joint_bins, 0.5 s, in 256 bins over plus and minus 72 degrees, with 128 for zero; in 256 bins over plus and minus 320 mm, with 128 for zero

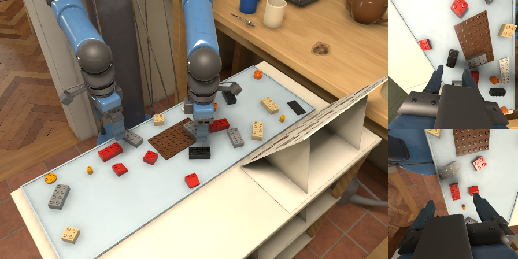R joints 12 -14 110 0 -96 -102, 343 -271 122, 0 0 -100, 100 0 0, 94. L joints -35 29 55 0 -84 -89, 507 -82 115, 0 0 -100, -83 55 0, 48. Torso joints 845. Base. Camera 973 -502 804, -51 44 -74, 63 78 3

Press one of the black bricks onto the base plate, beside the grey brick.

128 128 127 128 128 128 255 128 131 121 128 130 124 112 128 128 128 128
